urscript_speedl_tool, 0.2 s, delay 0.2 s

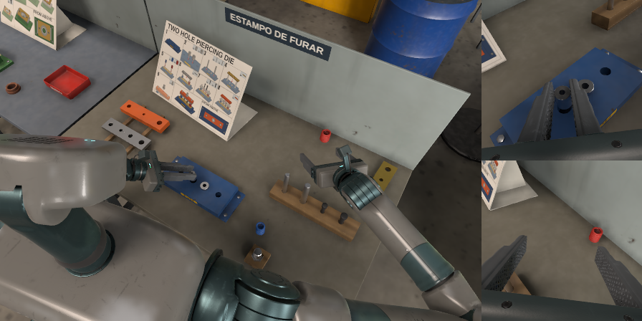R 230 843 583, -15 57 81, 98 0 18, 100. L -178 968 602, 78 56 29, 35 0 -94, 23. Base. Camera 1051, -1 83 56, 100 1 0

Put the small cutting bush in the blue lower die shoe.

speedl(in_tool([0.000, 0.000, 0.000, 0.00, 0.00, 0.00]), a=5) # right
rq_move(56) # right
speedl(in_tool([-0.020, -0.006, 0.015, 0.00, 0.00, 0.00]), a=5) # left
rq_move(235) # left
set_base([0.000, 0.000, 0.00])
